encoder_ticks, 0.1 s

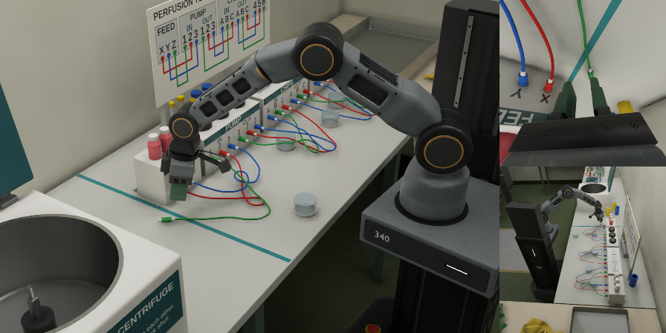R joints 61 50 79 4 41 -18, 347 -506 78, 13 -14 -98, 72 70 0, 27. Torso joints 464. Base. Camera 1169 426 903, -65 -55 -53, -64 77 -2
2746,2611,2948,2095,2514,1839,27,464,0,0,2048

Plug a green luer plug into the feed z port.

2729,2626,2928,2103,2514,1832,27,464,0,0,2048
